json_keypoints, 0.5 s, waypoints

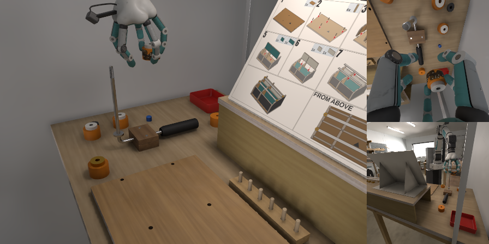R 637 -167 250, 21 -4 -98, 95 -22 22, 77, tips 0 -46 147, 44 -14 147, 28 37 147, -28 37 147, -44 -14 147. Base. Camera -90 -503 455, 85 26 -45, 29 -96 0
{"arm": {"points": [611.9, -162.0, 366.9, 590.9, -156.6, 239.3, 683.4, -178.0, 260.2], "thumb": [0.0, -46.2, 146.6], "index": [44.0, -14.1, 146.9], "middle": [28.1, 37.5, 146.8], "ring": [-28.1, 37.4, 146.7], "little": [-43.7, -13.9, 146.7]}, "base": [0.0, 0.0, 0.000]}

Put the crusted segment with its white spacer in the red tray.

{"arm": {"points": [679.4, -198.3, 306.7, 666.2, -196.0, 180.6, 745.7, -208.5, 199.0], "thumb": [0.0, -46.6, 146.7], "index": [44.4, -14.3, 147.0], "middle": [21.1, 36.5, 144.8], "ring": [-20.1, 36.4, 145.7], "little": [-44.1, -13.9, 146.8]}}
